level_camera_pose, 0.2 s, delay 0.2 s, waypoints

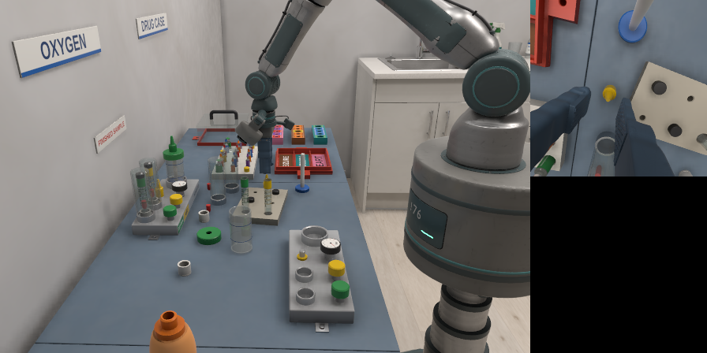R -8 479 1168, 1 100 0, -12 0 -99, 36. Base. Camera 549, -1 40 92, 100 2 0
R498620542501600500488500401036 B500500500

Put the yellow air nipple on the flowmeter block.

R498628542501600500490500401032 B501499500
